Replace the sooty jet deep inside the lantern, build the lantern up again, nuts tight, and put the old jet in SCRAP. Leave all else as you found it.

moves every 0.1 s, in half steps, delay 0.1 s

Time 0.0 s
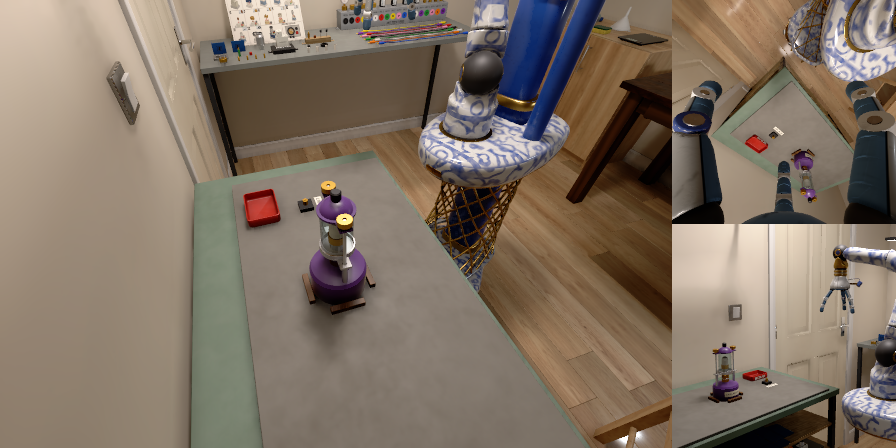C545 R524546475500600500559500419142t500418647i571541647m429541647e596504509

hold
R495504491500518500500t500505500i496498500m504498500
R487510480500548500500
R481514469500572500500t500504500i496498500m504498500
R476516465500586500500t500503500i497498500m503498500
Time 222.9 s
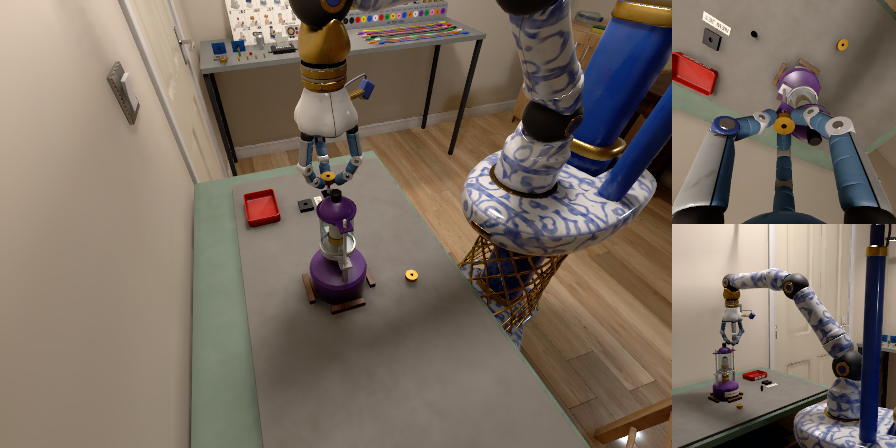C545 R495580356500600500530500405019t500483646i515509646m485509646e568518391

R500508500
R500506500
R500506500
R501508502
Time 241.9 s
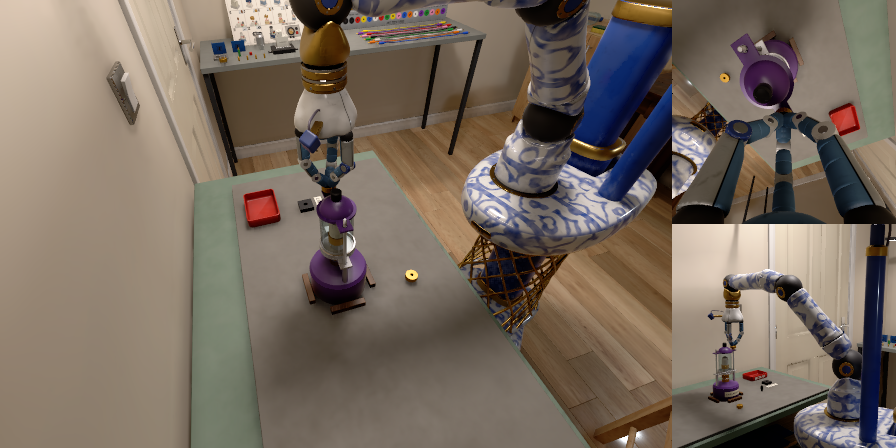C545 R495580356499600499441500580000t500492647i505502647m494503647e573519381

R503514501499624498500
R501514502500624496500
R501514502501626497500i489495494
R502514499501626497500
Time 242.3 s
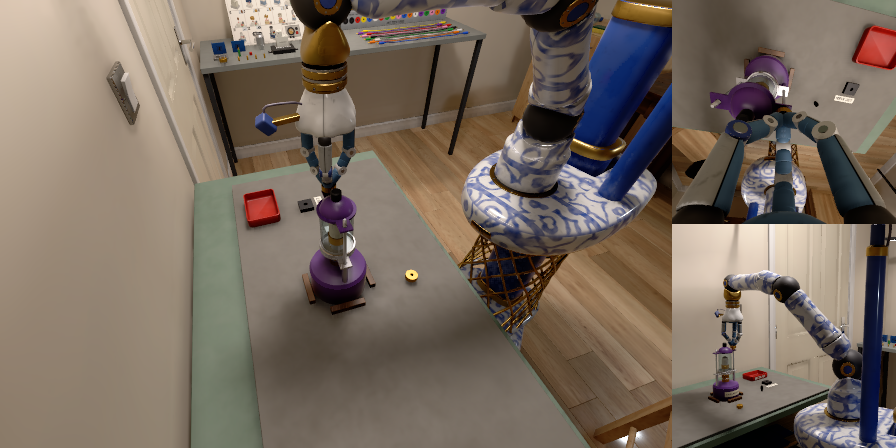C545 R495580356499600500526500597000t500492647i506502647m494502647e573521377

R502514499499616498500
R502514499499574498500
hold
hold
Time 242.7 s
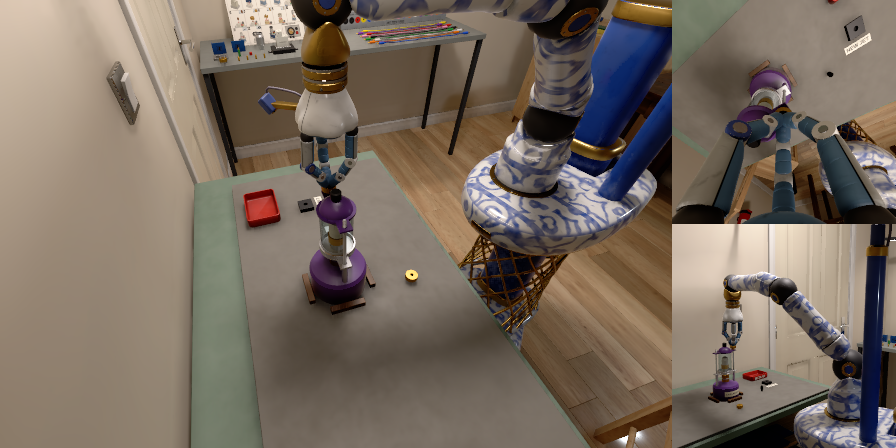C545 R495580356499600499572501569000t500492647i506502647m494502647e574522375

R502512499502502499500
hold
hold
R502504499
R502496499501494497500
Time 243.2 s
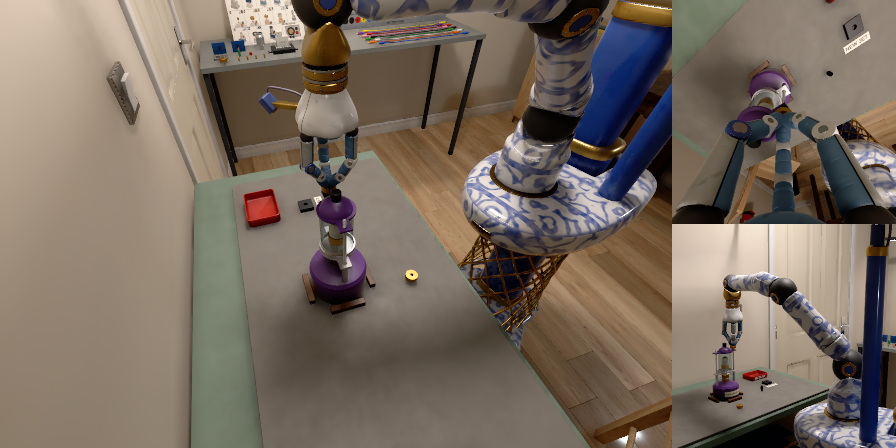C545 R495580356499600500573501569000t500492647i506502647m494502647e574522375

R502494499501452497500
R501494502500406500500
R500498500500384500500t500508496m511495494
R500498500500380500500
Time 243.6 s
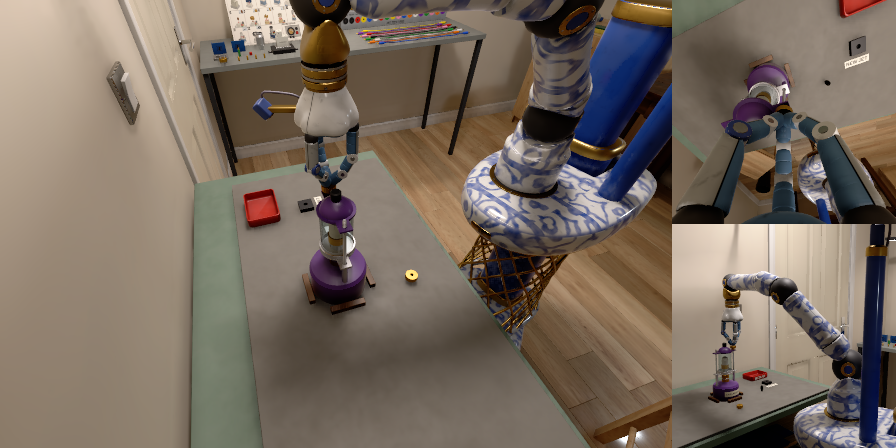C545 R495579356500600500535500594000t500492647i505503647m494503647e573521378

R500498500500378500500e498494513
R500500500500378500500
R500500500500378500500
R500500500500378500500t500505498i494497497m506497497
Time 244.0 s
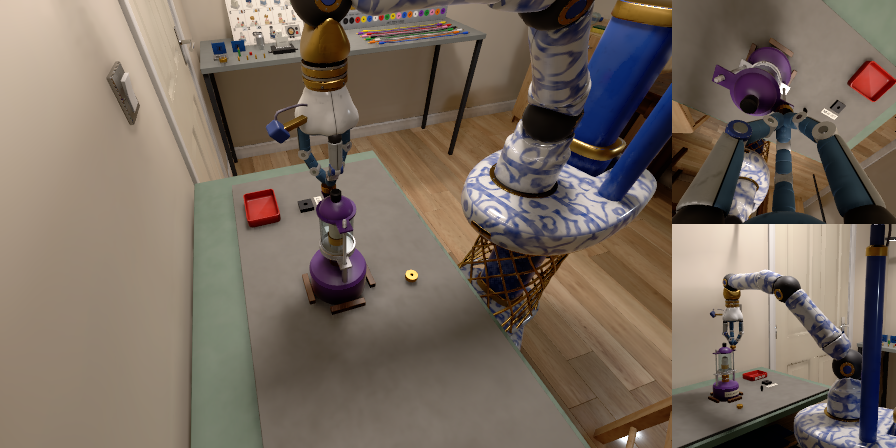C545 R495579356500600500449500586000t500492647i505503647m494503647e572520381

R501500502501378502500
R500500500500378500500t500504498m506497497
R500498500500378500500
R498498501500380500500m506497497
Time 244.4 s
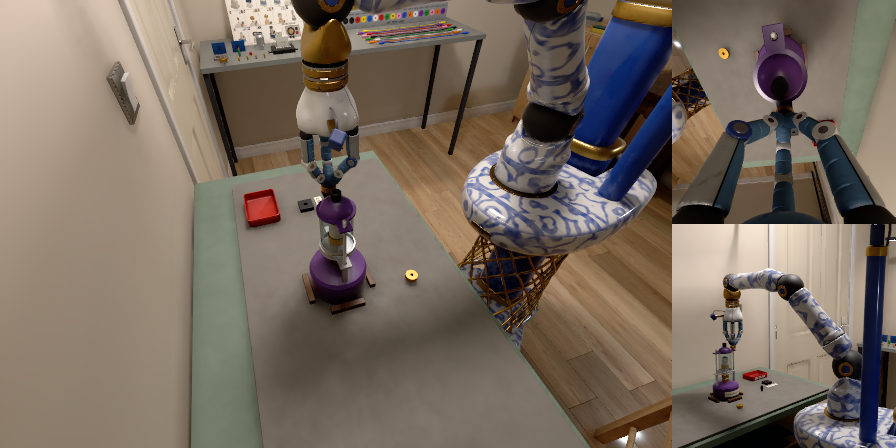C545 R495579356500600500401500513000t500492647i506503648m493503647e571518385

R500500500501378502500
R500500500503378501500
R500500500502378499500m505497497
R500500500502378499500i494496497
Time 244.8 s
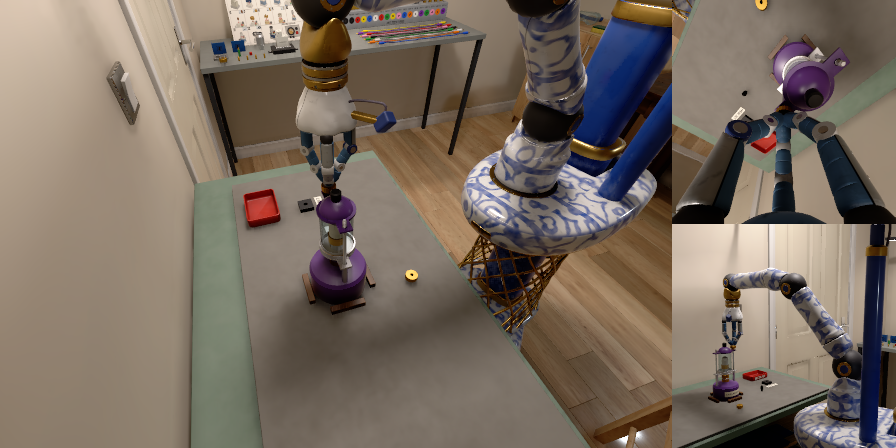C545 R495579356500600500428500431000t500492647i506503648m493503647e570518388

R500500500500378500500
R500500500500378500500
R500500500500378500500
R500500500503378501500i495497496
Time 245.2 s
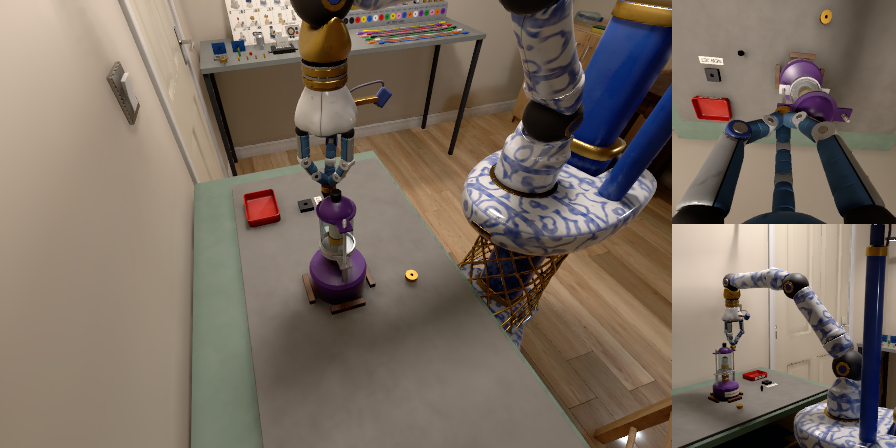C545 R495579356500600500509500400000t500492647i506503648m493503647e568518392

R500500500503378501500
R500500500500378500500
R500500500500380500500m505497497
R501500502500380500500
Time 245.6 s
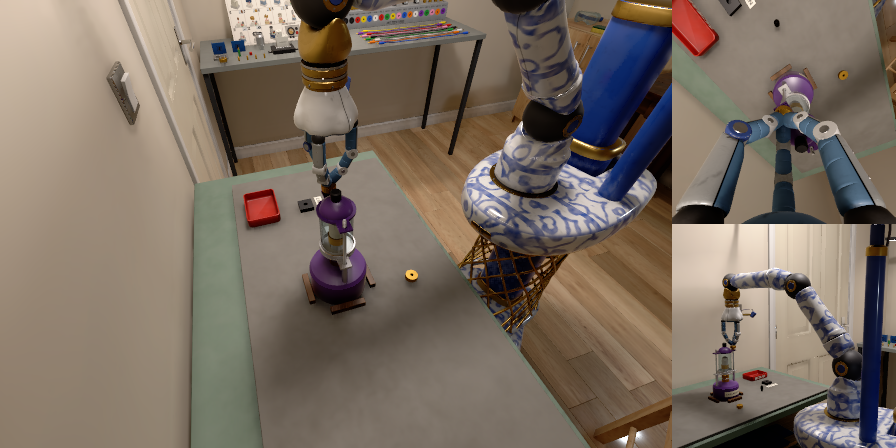C545 R495579356500600500583500445000t500492647i506503647m493503647e567518395

R500500500503378501500e498500508
R500502500501386502500
R502508499500428500500
R501514502500474500500
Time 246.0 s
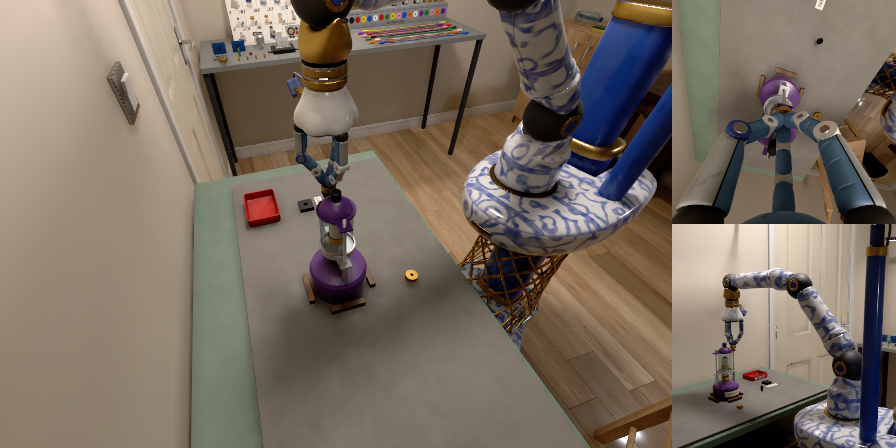C545 R495579356500600500597500525000t500492647i506503647m493503647e566518397

R500512500
R500514500500508500500t500505497i493496496m507496496
R498514501499550498500t500508496i490495495m510495495
R497514499499596498500
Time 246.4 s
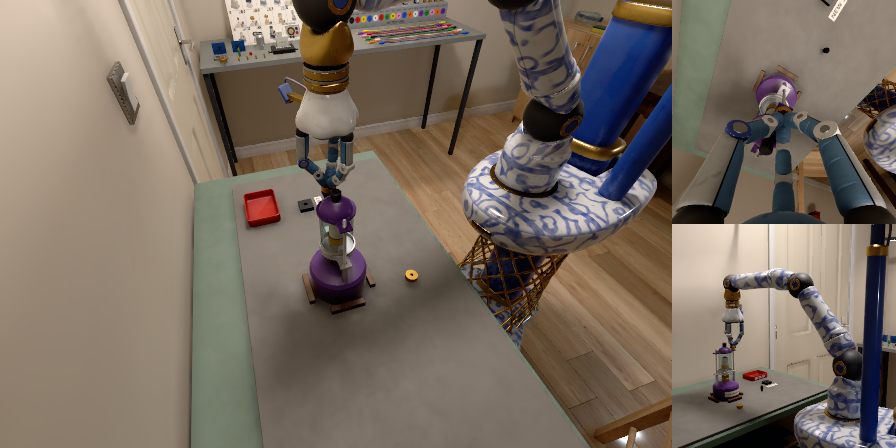C545 R495580356499600499597501524000t500492647i506502647m493502647e566517397

R497514499499620498500i489495495m510495495
R497514499499624498500
R497514499499624498500m510495495
R498514501499624498500t500508496
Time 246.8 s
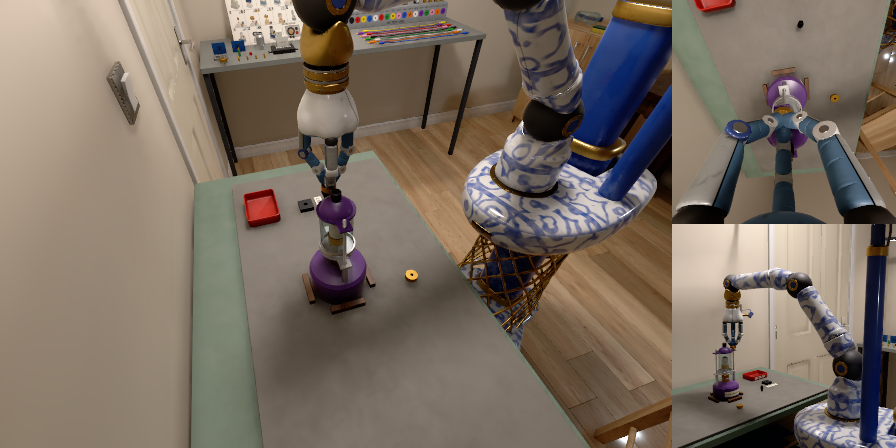C545 R495580356500600499583500444000t500492647i506502647m494503647e568517394

R498514501501624497500
R498514501501626497500
R498514501500626500500
R498514501500624500500
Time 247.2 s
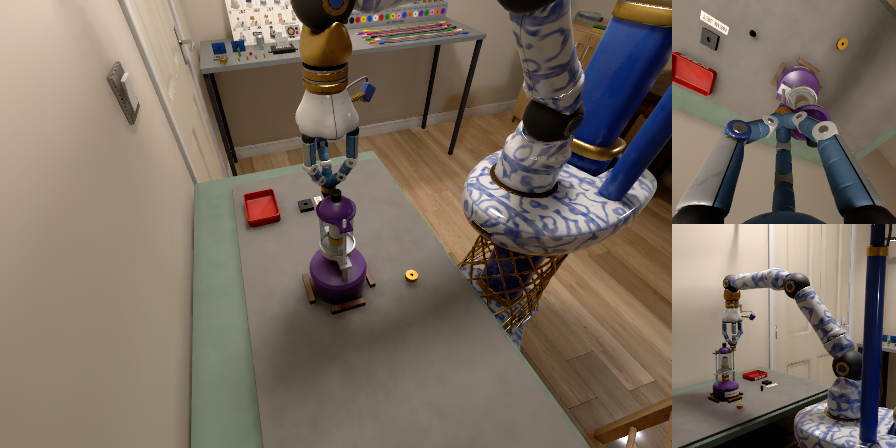C545 R495580356500600500507500400000t500492647i505502647m494503647e569517391

R498514501499624498500
R498514501499626498500
R499514503499626498500
R499514503499624498500e507506476
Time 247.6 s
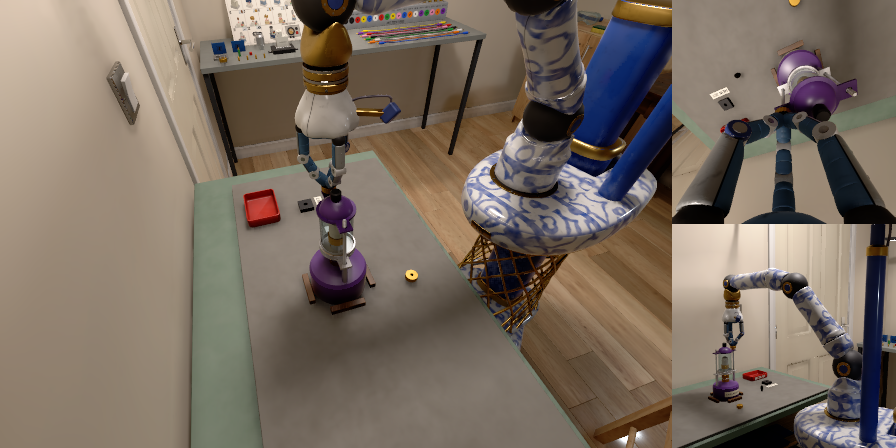C545 R495580356499600500426499432000t500492647i505503647m494503647e571518388

R499514503499624498500
R500514500501624497500
R501514502501626497500
R501514502499626498500
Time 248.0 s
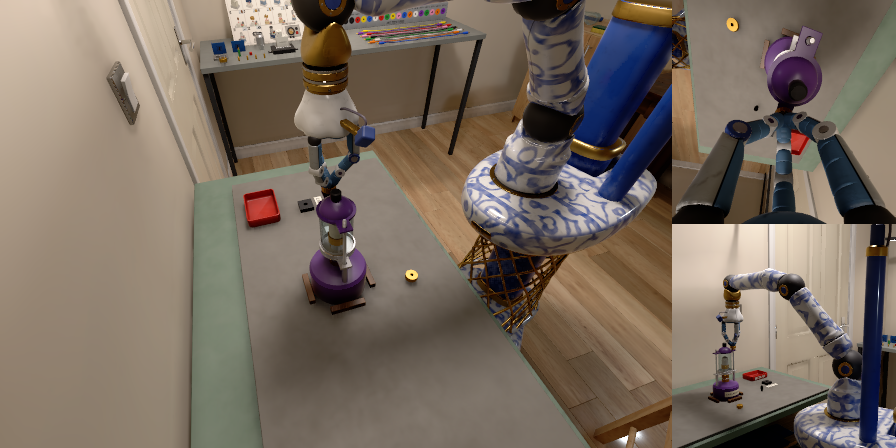C545 R495580356500600500401500515000t500492647i506503647m494503647e572519383

R501514502499624498500
R501514502499624498500
R503514501499624498500
R502514499499624498500
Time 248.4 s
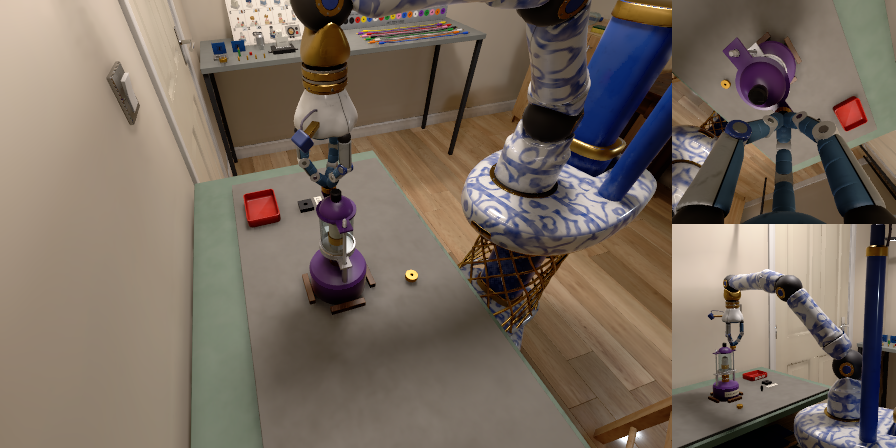C545 R495580356499600499450500586000t500492647i506502647m494503647e573520380

R502516499501626497500
R502516499501626497500
R502516499499624498500
R502516499499616498500e506514474
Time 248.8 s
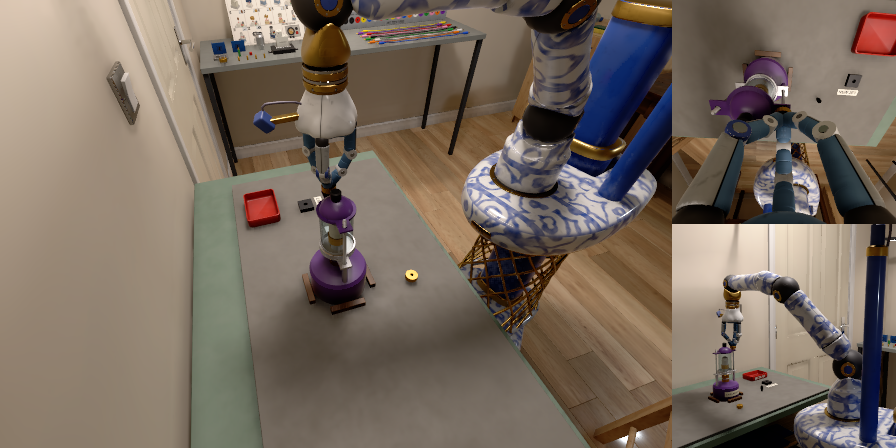C545 R495580356499600500537500593000t500492647i506502647m494503647e574521376

R501514497499574498500e502512478
R499514498501530497500
hold
hold
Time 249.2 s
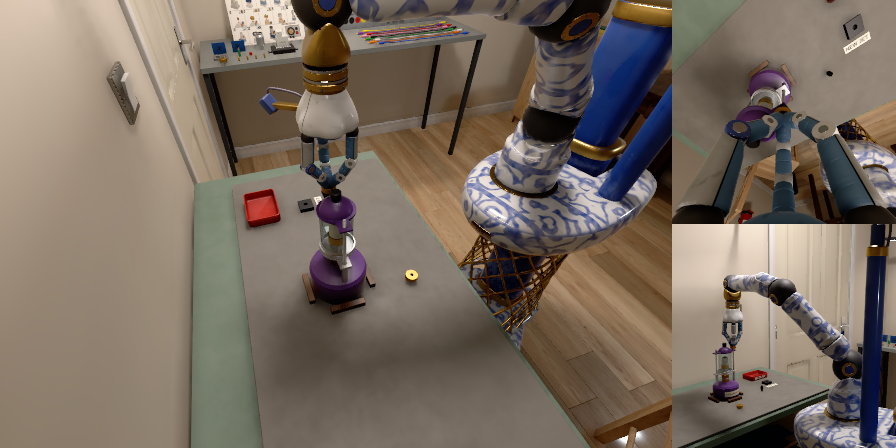C545 R495580356500600500573500569000t500492647i506502647m494502647e574523374

R501500497
R502484499500496500500t500502498i496499497m503499497
R508464498500474500500t500490499i508506499m492506499
R519454497500448500500t500487499i517510499m484510499
